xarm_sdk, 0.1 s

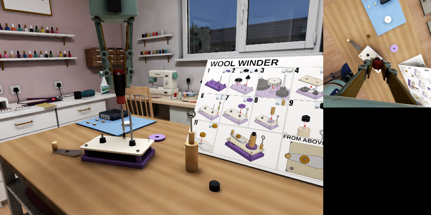R 667 110 220, 0 0 -100, 72 -69 0, 31. Base. Camera 208 -296 270, 84 49 -22, 50 -87 -4
arm.set_servo_cartesian([667.1, 109.7, 220.4, 179.9, 0.1, 46.3])
arm.set_gripper_position(148)
base.move(0.0, 0.0, 0.0)

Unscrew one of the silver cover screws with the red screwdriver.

arm.set_servo_cartesian([665.7, 110.1, 218.4, 179.9, 0.1, 67.3])
arm.set_gripper_position(1)
base.move(-0.1, 0.1, 0.0)
